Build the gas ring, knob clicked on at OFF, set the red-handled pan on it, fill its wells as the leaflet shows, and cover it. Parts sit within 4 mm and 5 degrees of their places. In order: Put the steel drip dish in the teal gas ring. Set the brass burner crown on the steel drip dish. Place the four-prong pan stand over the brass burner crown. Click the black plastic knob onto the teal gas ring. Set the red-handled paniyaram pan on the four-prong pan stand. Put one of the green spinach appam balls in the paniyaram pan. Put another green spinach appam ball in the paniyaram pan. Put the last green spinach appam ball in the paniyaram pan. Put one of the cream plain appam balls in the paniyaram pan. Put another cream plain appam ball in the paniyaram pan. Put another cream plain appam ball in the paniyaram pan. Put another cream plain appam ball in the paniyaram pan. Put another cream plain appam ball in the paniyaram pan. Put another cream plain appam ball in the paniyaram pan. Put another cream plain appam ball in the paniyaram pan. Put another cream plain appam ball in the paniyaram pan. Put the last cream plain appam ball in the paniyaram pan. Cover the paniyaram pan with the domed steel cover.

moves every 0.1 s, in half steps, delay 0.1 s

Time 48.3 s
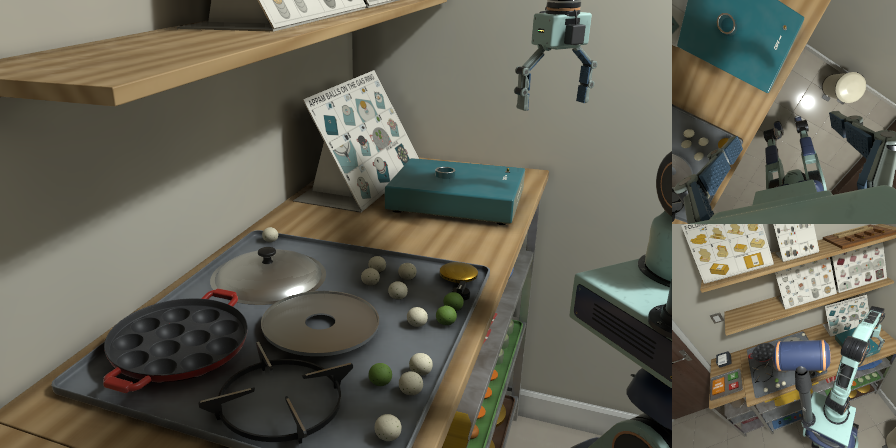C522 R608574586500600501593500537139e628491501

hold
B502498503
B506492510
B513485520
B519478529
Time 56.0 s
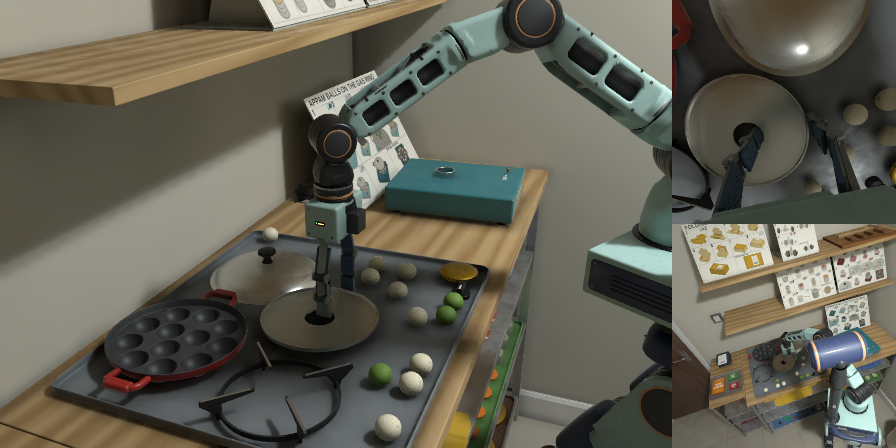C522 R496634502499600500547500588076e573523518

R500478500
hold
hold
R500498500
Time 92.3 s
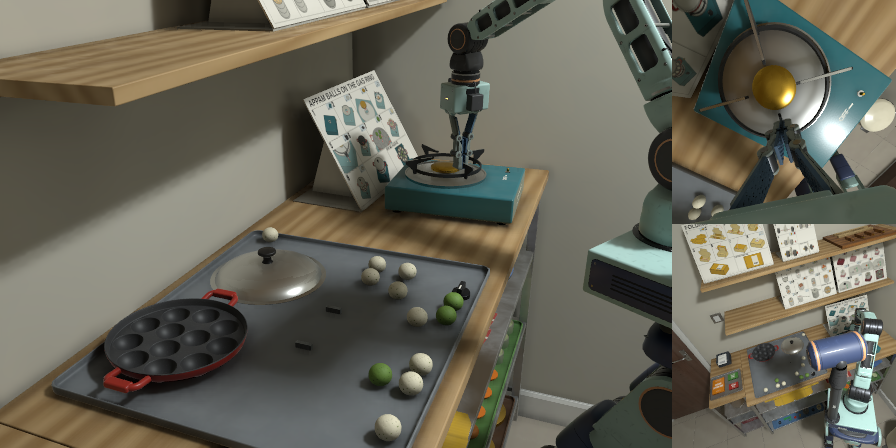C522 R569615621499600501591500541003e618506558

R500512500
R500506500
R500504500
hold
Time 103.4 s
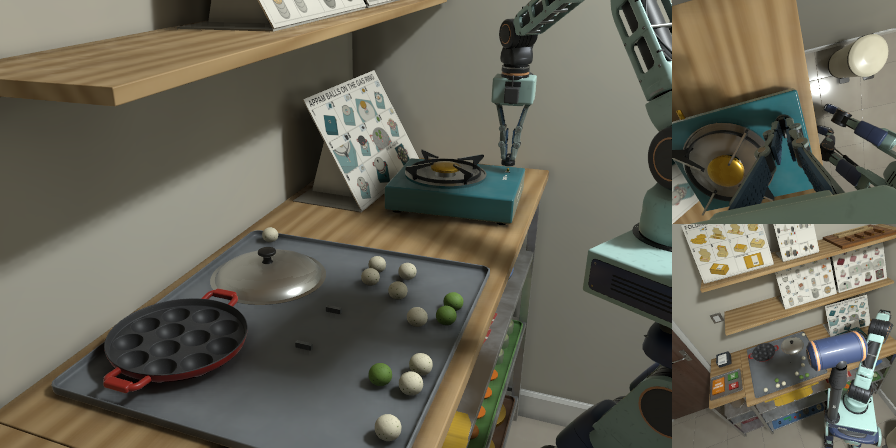C522 R602614640500600501593500464009e626507563

R500510500498500501500
R502522499
R502522499
R500514500
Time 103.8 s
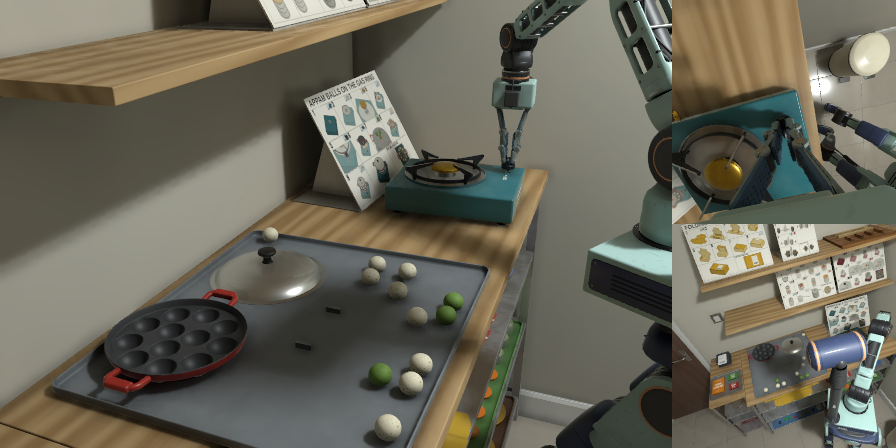C522 R602618640500600500593500464009e626508564

R500508500
R500508500
hold
hold
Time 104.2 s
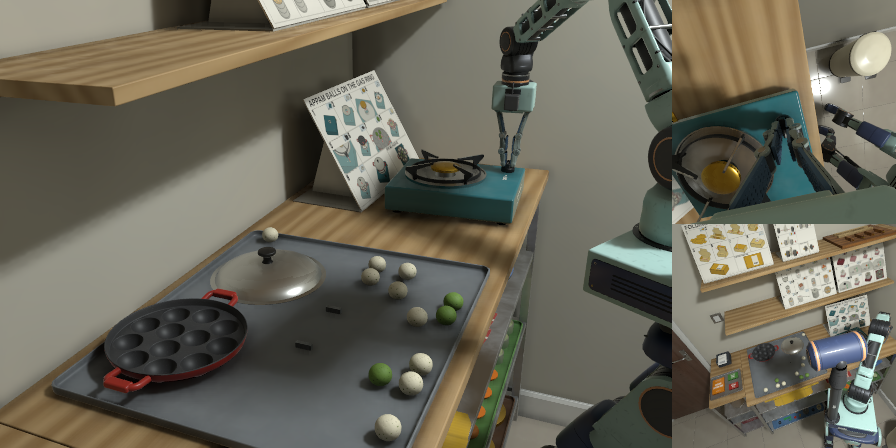C522 R602619640500600500593500464009e625508564

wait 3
R500516500
R500528500
R500538500
R500544500
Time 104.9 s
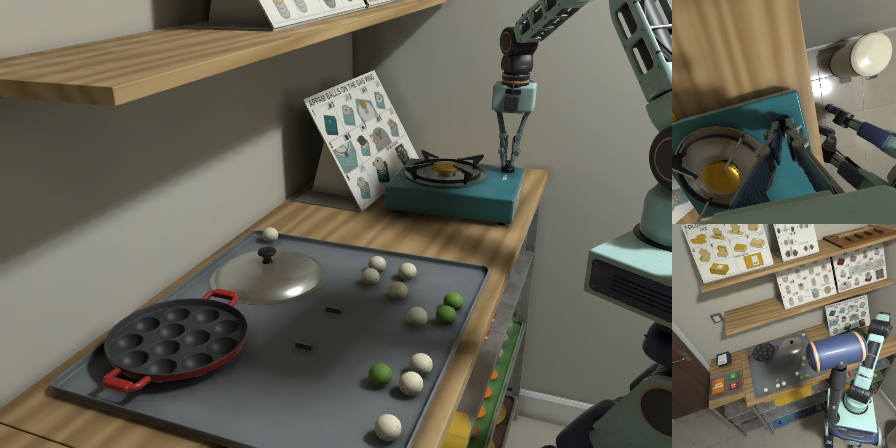C522 R602619640500600501593501464009e625509565

R500544500
hold
hold
R500528500
R500514500
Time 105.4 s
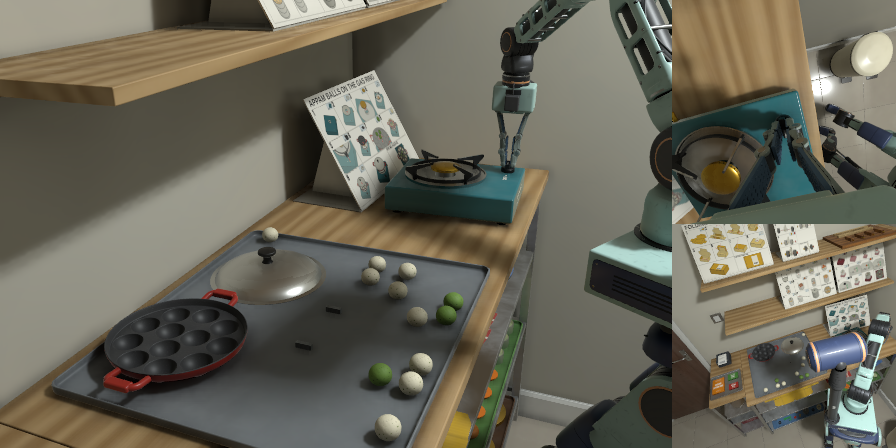C522 R602619640499600501593501464009e625509565

R500504500
R500498500
R500496500
hold
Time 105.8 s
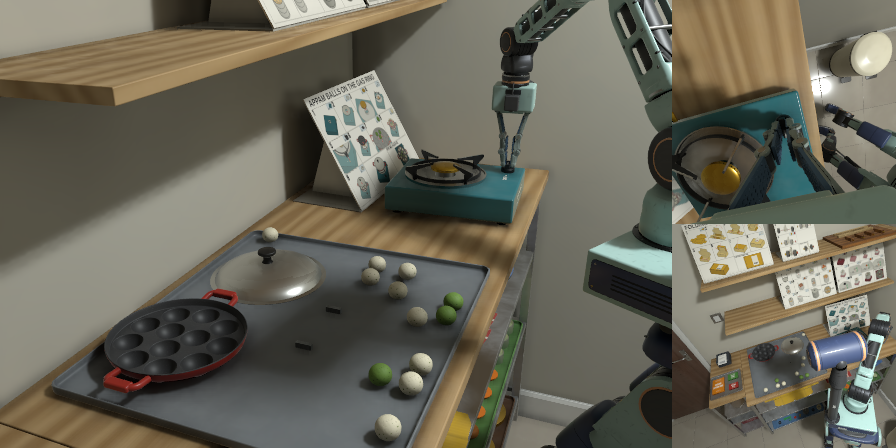C522 R602619640500600500593501464009e626508564

hold
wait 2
R500496500499500498511
hold
hold
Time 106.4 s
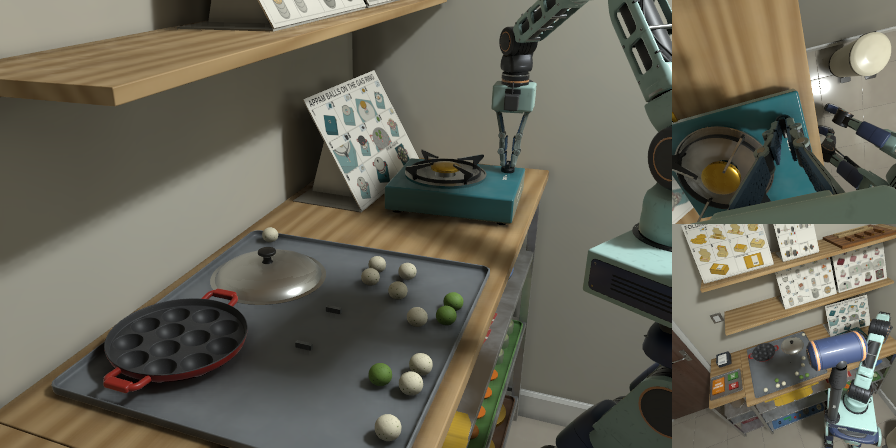C522 R602618640500600500593500464020e625508564

hold
hold
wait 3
R500484500
R498470497500500500493
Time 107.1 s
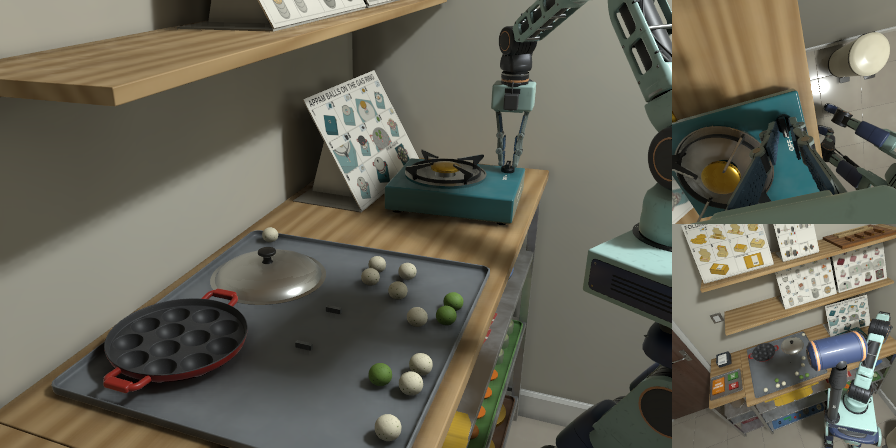C522 R602617640500600500593500464020e625508564

R488470489
R475482475
R453486454501496502500
R434482435503490501500
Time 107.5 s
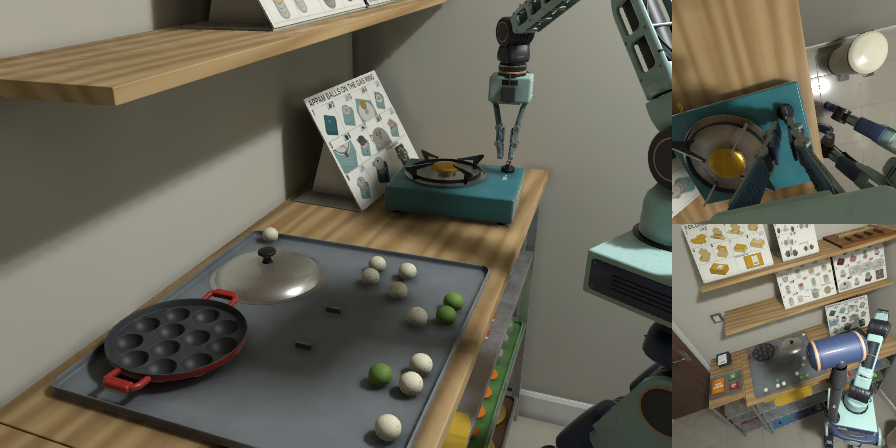C522 R597612634500600500594500465013e625504559

R421480426504484500500
R420484425506482501500
R420486425506482501500
R420486425506480501500
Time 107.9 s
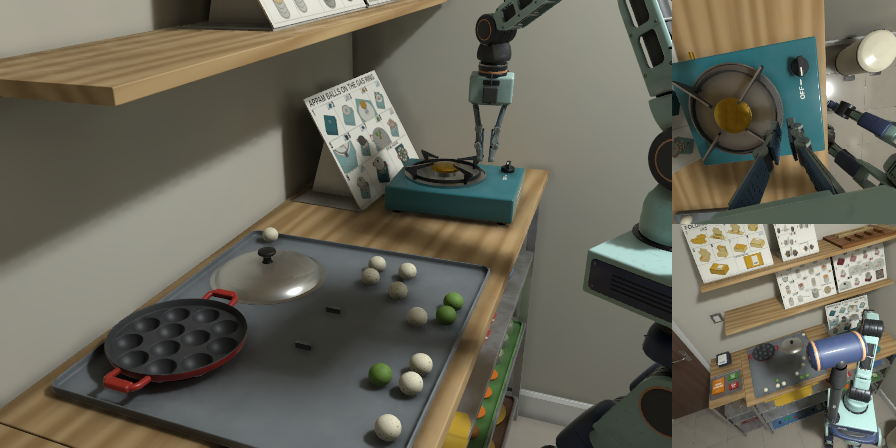C522 R580608618499600505597502477013e622499547

R417488422506478501500
R420490425507478503500
R418492424507476503500
R418496424507476503500
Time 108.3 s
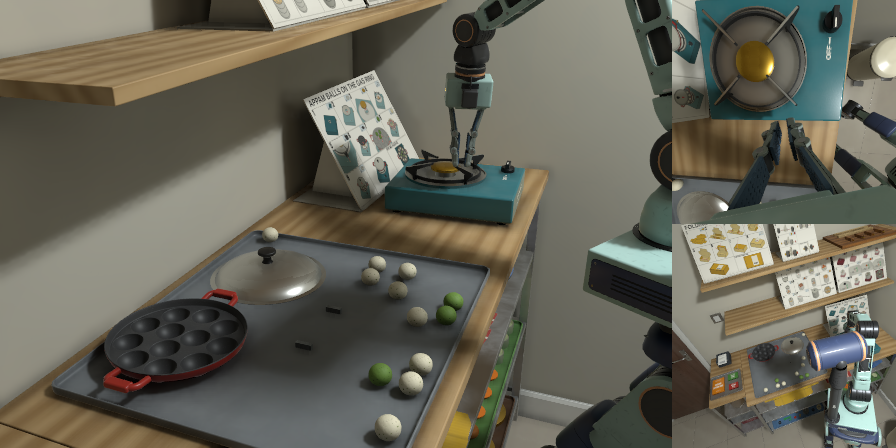C522 R562606601496599510600504494013e620496538

R415500423506474506500
R417502427506472506500
R416504425508470505500
R415510428508470505500
